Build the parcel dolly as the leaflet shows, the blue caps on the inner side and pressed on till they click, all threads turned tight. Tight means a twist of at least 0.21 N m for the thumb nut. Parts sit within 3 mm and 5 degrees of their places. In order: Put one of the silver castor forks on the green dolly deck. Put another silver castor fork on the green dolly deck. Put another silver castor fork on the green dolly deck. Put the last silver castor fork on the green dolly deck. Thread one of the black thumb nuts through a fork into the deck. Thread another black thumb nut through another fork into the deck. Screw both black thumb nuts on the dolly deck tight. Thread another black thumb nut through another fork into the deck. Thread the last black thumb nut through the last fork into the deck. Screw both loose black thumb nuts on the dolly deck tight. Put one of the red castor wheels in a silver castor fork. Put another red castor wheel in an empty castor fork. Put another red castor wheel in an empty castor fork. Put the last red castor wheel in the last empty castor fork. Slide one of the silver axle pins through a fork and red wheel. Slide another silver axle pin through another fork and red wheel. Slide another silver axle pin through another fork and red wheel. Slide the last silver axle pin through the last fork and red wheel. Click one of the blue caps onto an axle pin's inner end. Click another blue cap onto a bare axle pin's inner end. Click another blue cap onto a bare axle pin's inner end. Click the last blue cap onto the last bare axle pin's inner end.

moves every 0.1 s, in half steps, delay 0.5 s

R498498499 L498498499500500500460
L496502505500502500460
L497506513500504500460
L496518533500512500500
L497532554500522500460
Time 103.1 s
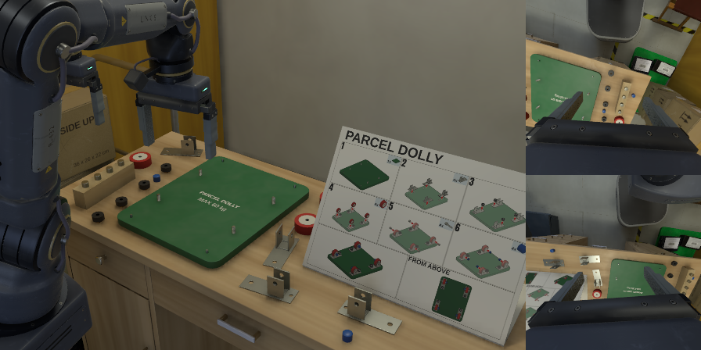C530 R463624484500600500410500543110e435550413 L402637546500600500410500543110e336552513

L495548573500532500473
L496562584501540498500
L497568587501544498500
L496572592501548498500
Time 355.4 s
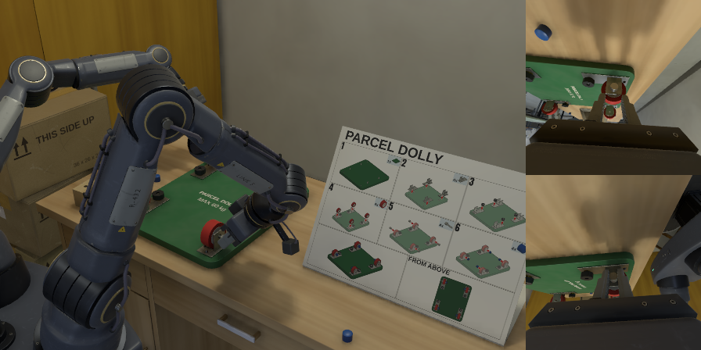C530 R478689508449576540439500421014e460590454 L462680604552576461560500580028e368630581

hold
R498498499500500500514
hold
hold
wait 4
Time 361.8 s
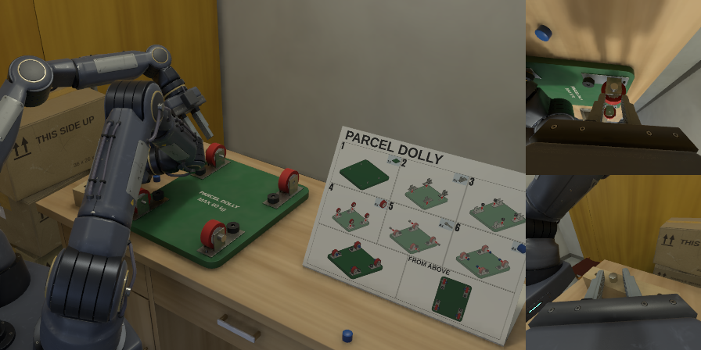C530 R399686574403524504504500600032e439618517 L462680604552576461560500580028e368630581

hold
hold
hold
hold
R501494498
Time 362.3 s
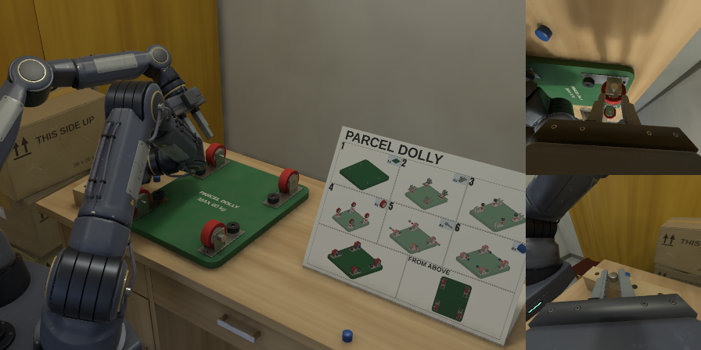C530 R399686573403524503504500600015e439618517 L462680604552576461560500580028e368630581

R501488498
R500480497
R498472499
R498464499e492484488
R500458497
R500456497
R504458498
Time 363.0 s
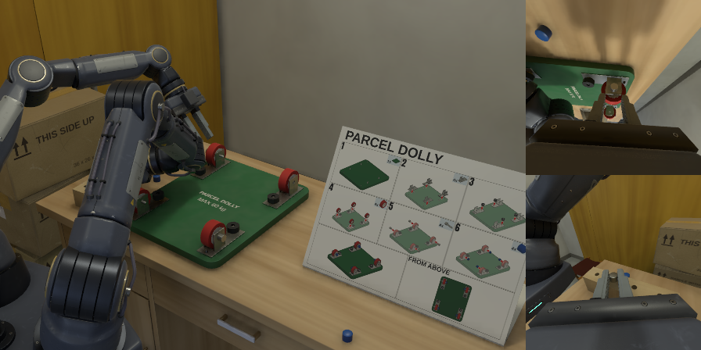C530 R399685574403524503504500600014e439617516 L462680604552576460560500580028e368630581

R514462498507498498500
R528468497512498494500
R548478498524494489500
R562488496535490482500
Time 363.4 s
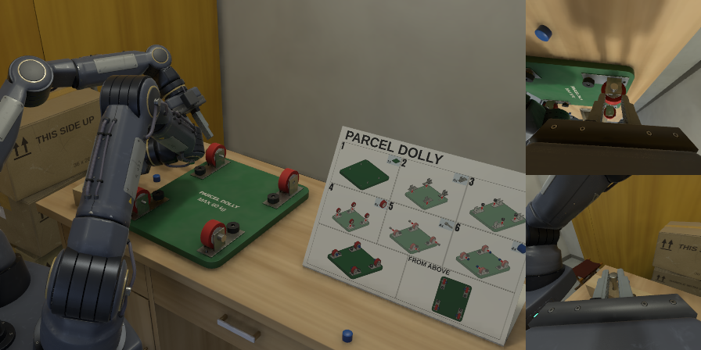C530 R399678574403524504504500600014e438613513 L462680604552576460560500580028e368630581

R573498495547486476500
R580504493555482473500e516492487
R589508492562476468500
R592508491563472466500
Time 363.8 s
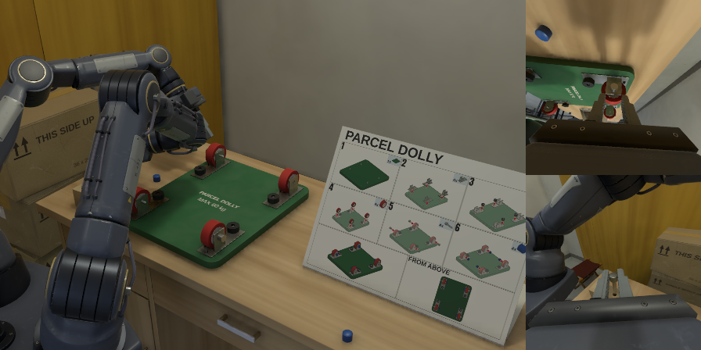C530 R403671573404527504502494600014e440610509 L462680604552576460560500580028e368630581

R596508490563468463500
R594508488560464464500
R597508488558460462500
R598506486558458462500e519498489
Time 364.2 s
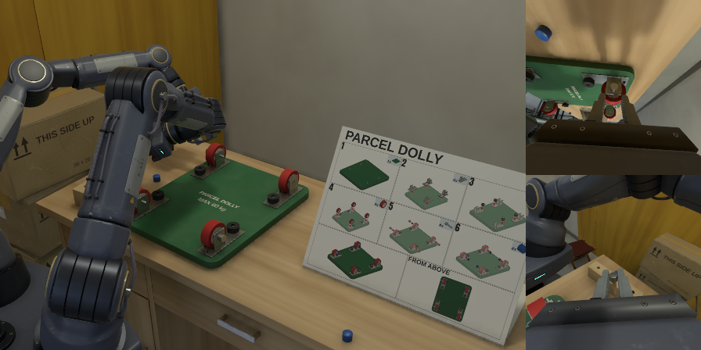C530 R418671573409541506488461591014e444608506 L462680604552576461560500580028e368630581

R597504485554454461500
R595504487551450462500
R595504487547448461500
R597504485545446459500
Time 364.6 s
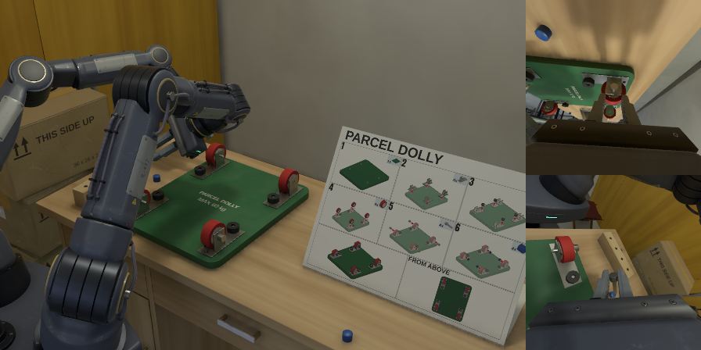C530 R438673571421560508456434560014e449606503 L462680604552576461560500580028e368630581

R595502484541446461500
R598502484538442459500
R598502484533440459500
R596502482530438460500e517504495
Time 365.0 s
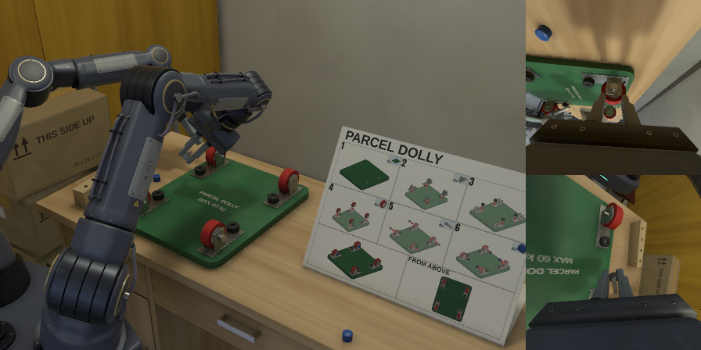C530 R458674568436576510425436514014e453606500 L462680604552576461560500580028e368630581

R597500481526440462500e517506495
R593498480520446465500
R593500480515456471500
R592500479512466479500
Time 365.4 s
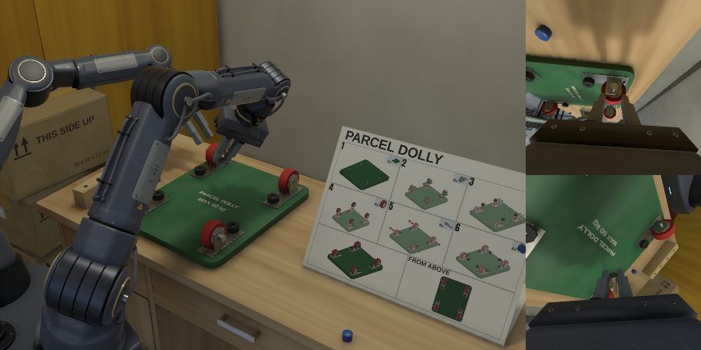C530 R478675565456589512414462466014e458606497 L462680604552576461560500580028e368630581

R587500478506480487500
R583500477502492494500
R576504476501498498500
R568506475
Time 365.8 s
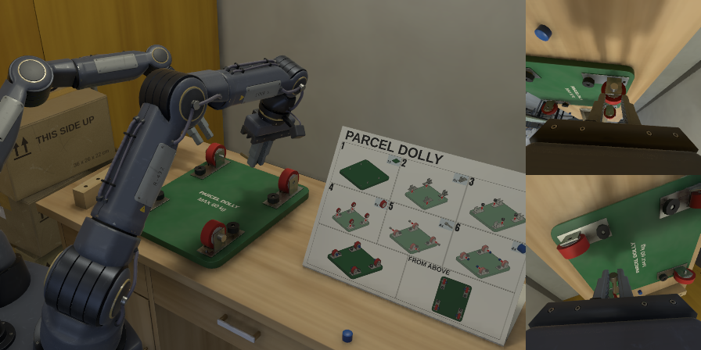C530 R498675562474596513430491429014e463607496 L462680604552576461560500580028e367630581

R553510479
R539514483
R524516489
R512516492
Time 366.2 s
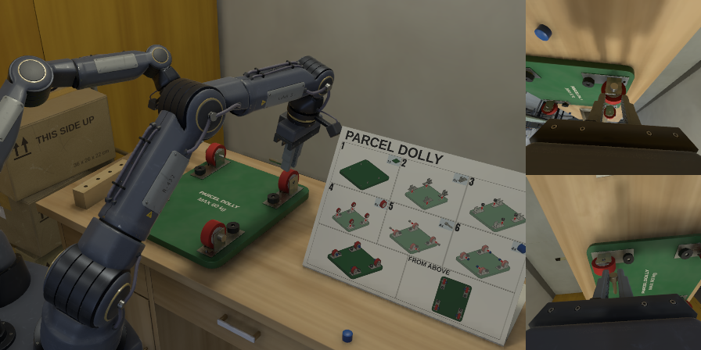C530 R517675557480597514439499421014e472614496 L462680604552576461560500580028e367630581

R504510495
R500506497
R498502499
hold
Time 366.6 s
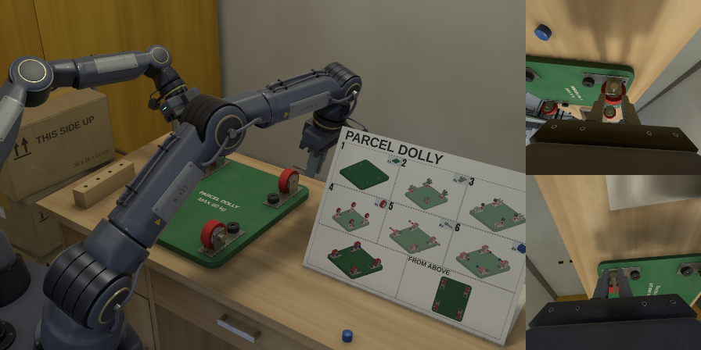C530 R528678553480597515439500420014e478620496 L462680604552576461560500580028e367630581

hold
hold
hold
R496498499
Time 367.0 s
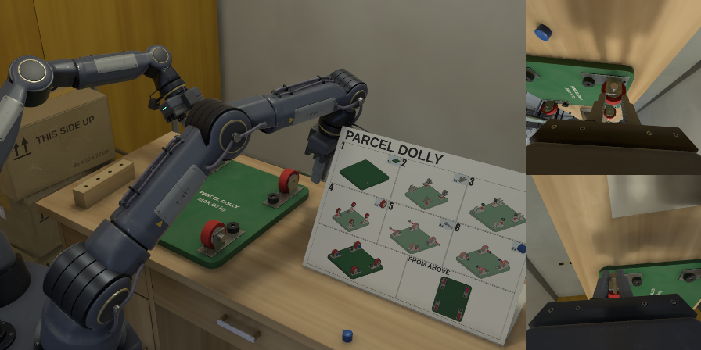C530 R529680553480597515439500421014e478620496 L462680604552576461560500580028e367630581

hold
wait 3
R497498497
hold
hold
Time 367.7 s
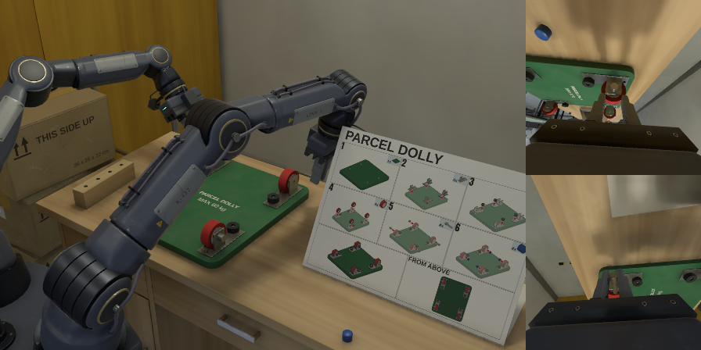C530 R528680553480597515439500421014e478620496 L462680604552576461560500580028e367630581

hold
R498504499
R500512497
R500526497
R498532499
R496532499
R496520499e494504511
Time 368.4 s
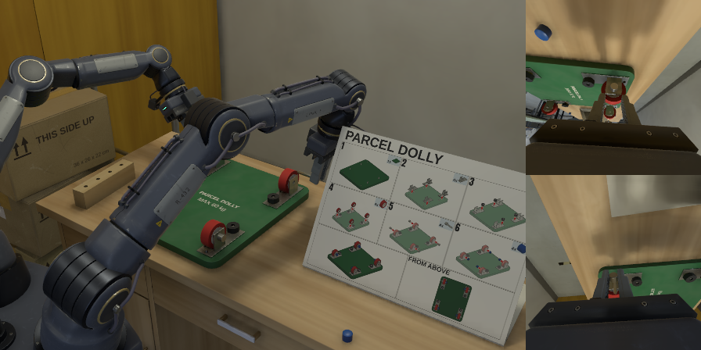C530 R528680553480597515439500421014e478620495 L462680604552576461560500580028e367630581

R492510501e491502511
R487502507e491500508
R480498512e492500507
R476496517
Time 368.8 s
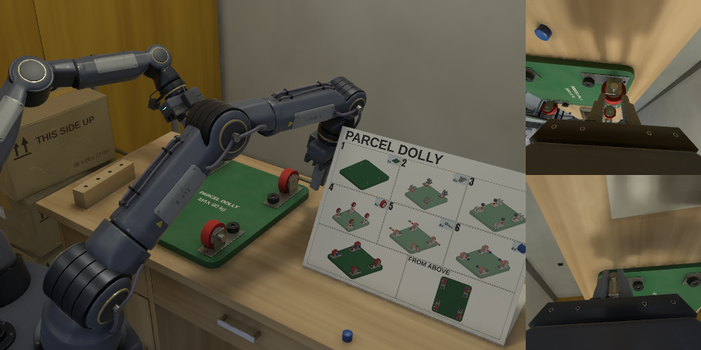C530 R528686553480597515439500421014e478620496 L462680604552576461560500580028e367630581

R477498515
R480498512
R480500512502498501500 L498498499
R480500512
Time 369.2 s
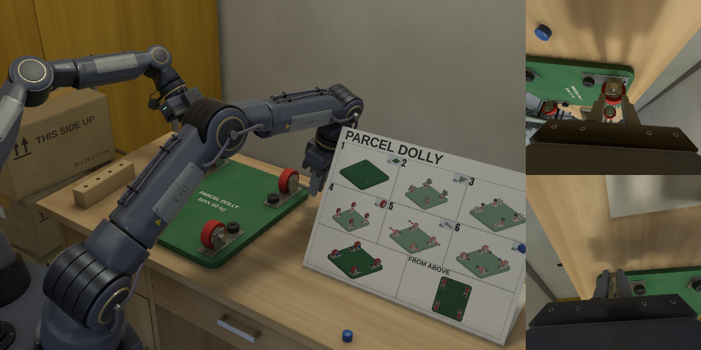C530 R527688554480597515439500421014e476620497 L462680604552576461560500580028e367630581

hold
hold
hold
hold
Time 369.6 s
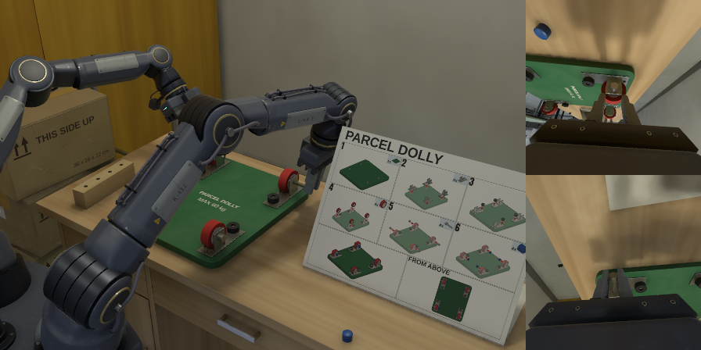C530 R525688555482597514438500421014e475619498 L463680603552576461560500580028e368630581

R489498504
R493498499
R502498494
R511498486
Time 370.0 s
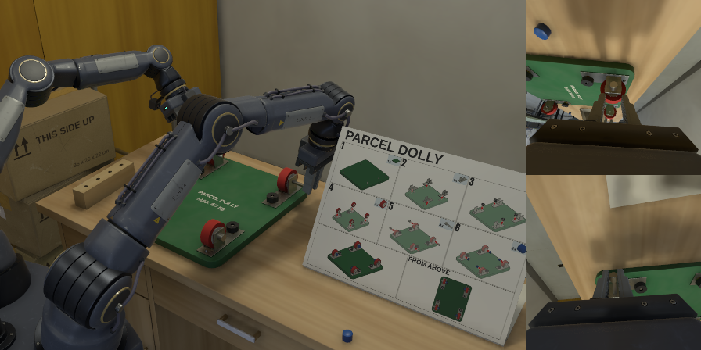C530 R524688556482597514439500421014e475619498 L463680603552576461560500580028e368630581

R518498481
R518498481
R512490489
R504480495
R500470497
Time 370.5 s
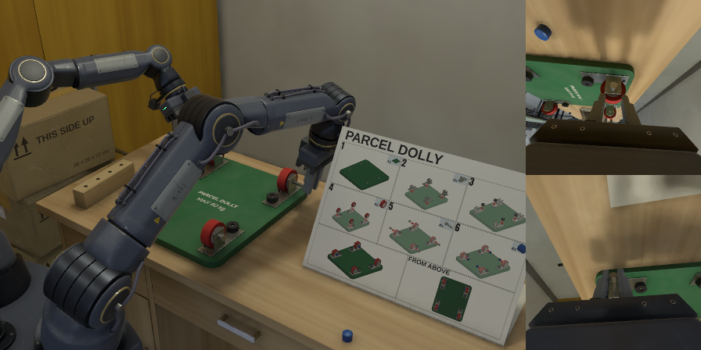C530 R525688556481597515439500420014e476619497 L462680604552576461560500580028e367630581

R498462499
R498466499
R498476499
hold
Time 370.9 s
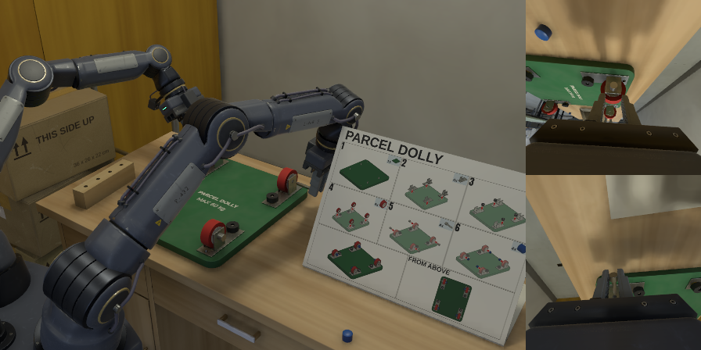C530 R528687553481597515440500420014e478620496 L462680604552576461560500580028e367630581

R498494499
hold
hold
hold
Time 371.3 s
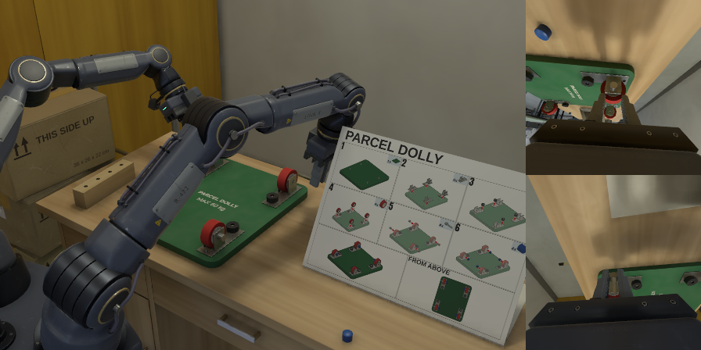C530 R528681553481597515439500420014e477619496 L462680604552576461560500580028e368630581

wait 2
R498506499
R497514500
R499526502498500499500
R497534503
R496532505500498497500
R495522503500498497500
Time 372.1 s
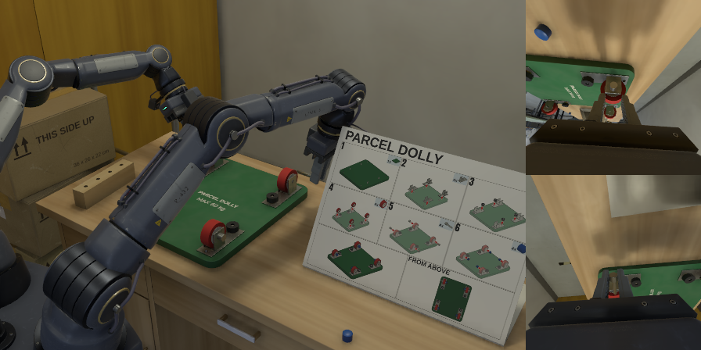C530 R528680553481597515439500420014e477619496 L462680604552576461560500580028e368630581

R492510504
R487502507
R479498514
R475498516
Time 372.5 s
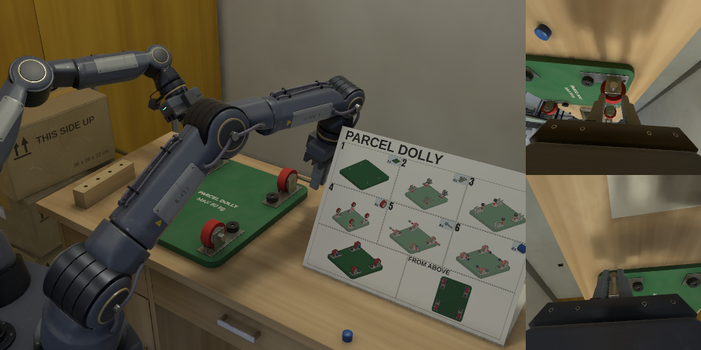C530 R528686553481597514440500420014e478620497 L462680604552576461560500580028e368630581

R479498514
R481498511
hold
hold
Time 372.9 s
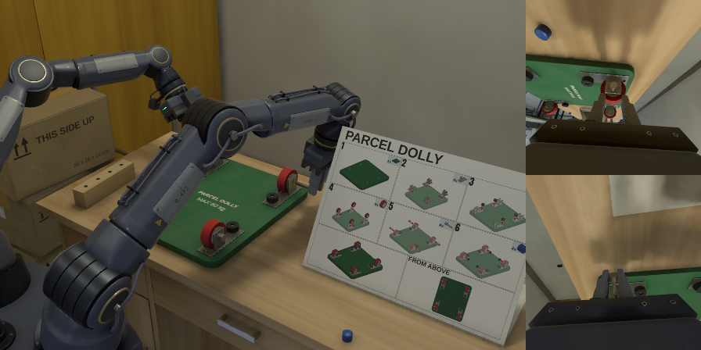C530 R526688555482597513440500420014e476620498 L462680604552576461560500580028e368630581

hold
hold
hold
hold
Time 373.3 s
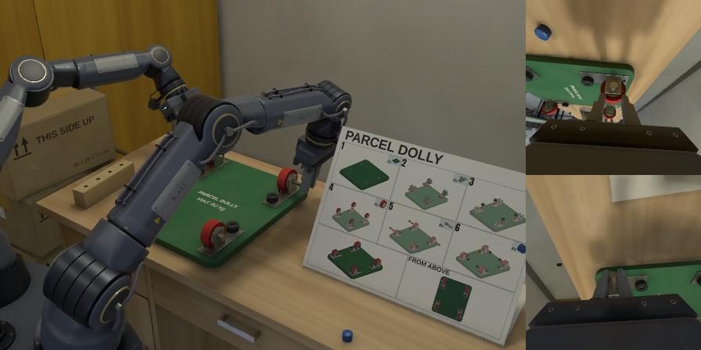C530 R522688558482598513440500420014e474619499 L462680604552576461560500580028e368630581

R501498498
hold
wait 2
R496498499
R493498502
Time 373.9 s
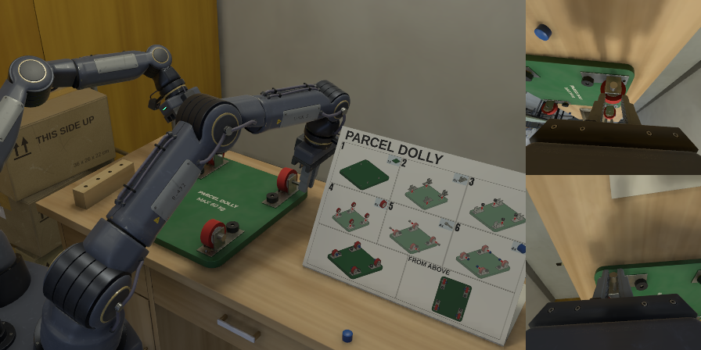C530 R522688558482597513440500420014e474619499 L462680604552576461560500580028e368630581

R487498507
R482498509
R480498512
R481498511
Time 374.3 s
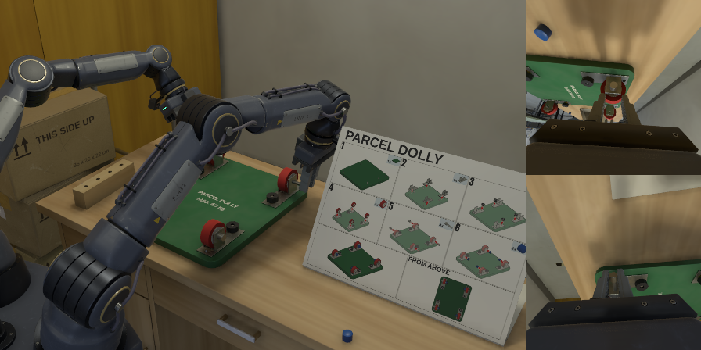C530 R523688558482597513440500420014e474619499 L462680604552576461560500580028e368630581

R485498509
R490498502
R494498501
hold
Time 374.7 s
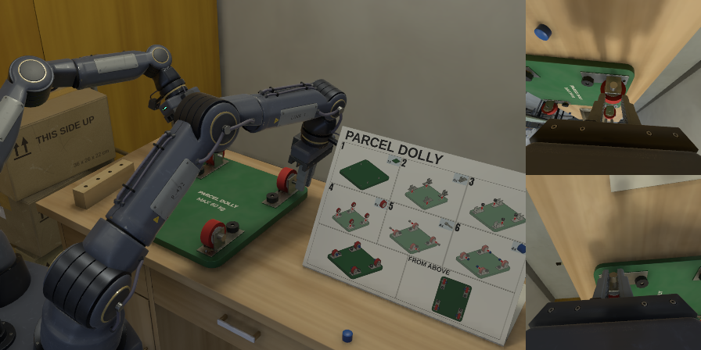C530 R520688560482597513440500420014e473618499 L462680604552576461560500580028e368630581

hold
R498498499500500500514
hold
hold
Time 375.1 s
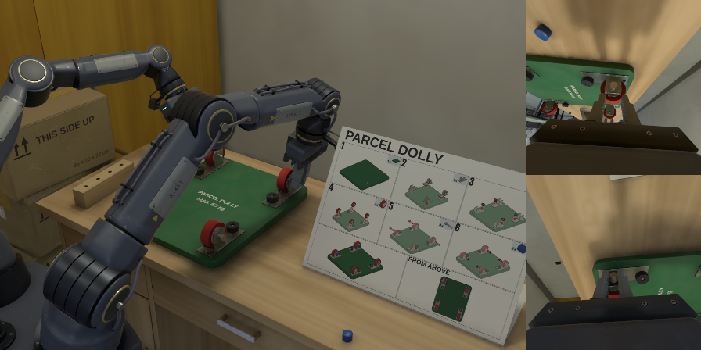C530 R518688561482598513440500420014e472618500 L462680604552576461560500580028e368630581

hold
hold
R498498499
hold
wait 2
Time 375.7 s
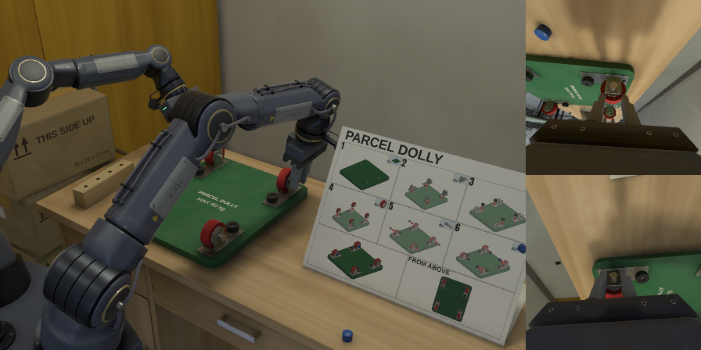C530 R518688561482598513440500420028e472618500 L462680604552576461560500580028e368630581

R500492497 L495498496497496503509
R501482496 L492498494491490508500
R502470494 L486498489480480515500
R504464495 L481502485470470522500
